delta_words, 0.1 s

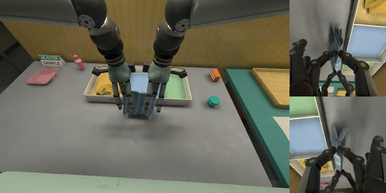R 35 387 327, -14 99 -2, -6 -3 -100, 0, tips 0 -12 146, 23 86 142, 0 4 147, -23 78 145. L -69 382 330, 15 99 2, 5 -3 100, 0, tips 0 9 145, 23 -78 145, 0 -8 146, -23 -78 146. Base. Head 3 52. Camera 559, 0 79 61, 100 0 0

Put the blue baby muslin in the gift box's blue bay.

R right 2 down 6 away 14 tipaway 0t500515493i500502499m500479489r500500500 L right 2 down 7 away 13 tipaway 0t500487494i500500500m500517492r500501500 B500500500
